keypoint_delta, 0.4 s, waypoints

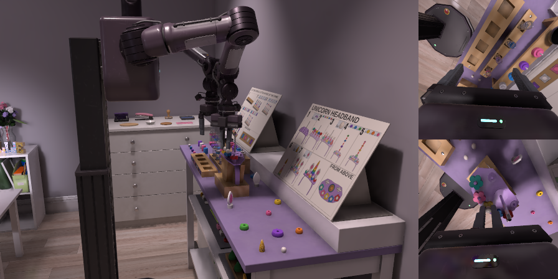R 59 337 1322, -4 100 -8, 90 0 -43, 13. L 11 332 1590, 0 100 0, 74 0 67, 110. Base. Camera 514, 0 23 97, 100 1 0

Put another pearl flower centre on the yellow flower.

R500501500487500507514500494 L500500500 B500500500
